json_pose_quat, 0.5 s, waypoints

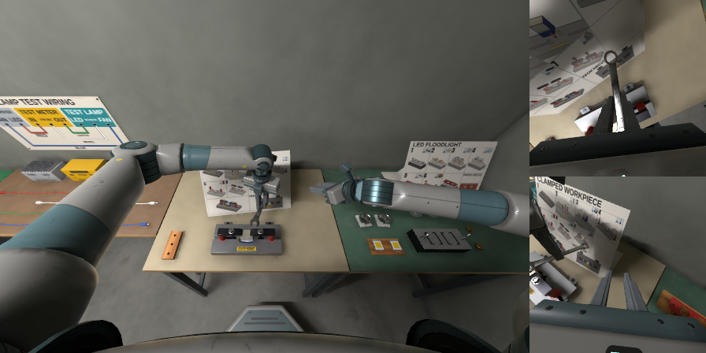R 579 -213 227, 62 35 -70, 50 -87 0, 28. L 552 8 154, 0 0 -100, -36 -93 0, 17. Base. Head 0 48. Camera 135 -2 794, 67 0 -75, 0 -100 0
{"right": {"position": [0.579, -0.213, 0.227], "rotation": [0.099, -0.892, -0.239, -0.372], "gripper": 0.028}, "left": {"position": [0.552, 0.008, 0.154], "rotation": [0.001, -0.984, 0.180, 0.003], "gripper": 0.017}, "base": [0.000, 0.000, 0.000], "head": [-0.003, 0.838]}

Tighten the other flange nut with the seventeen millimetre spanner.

{"left": {"position": [0.555, -0.049, 0.129], "rotation": [0.001, -0.950, 0.313, -0.001], "gripper": 0.000}}
